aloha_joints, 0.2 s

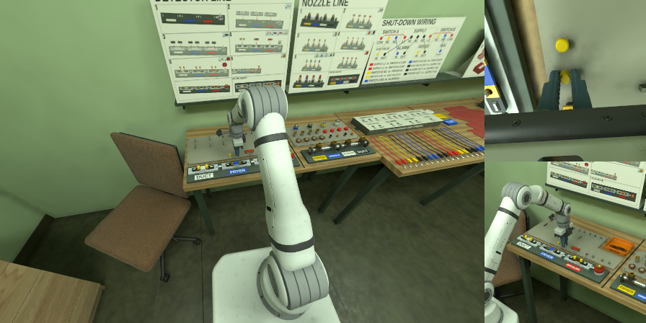R joints -6 43 87 0 51 93, 667 65 6, 1 0 -100, 100 5 1, 13. Torso joints 410. Camera 3 138 627, 69 -11 -72, -15 -99 0
[-0.107, 0.742, 1.511, 0.000, 0.882, 1.625, 0.12, 0.410]

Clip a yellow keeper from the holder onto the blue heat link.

[-0.108, 0.742, 1.511, 0.000, 0.882, 1.625, 0.00, 0.410]
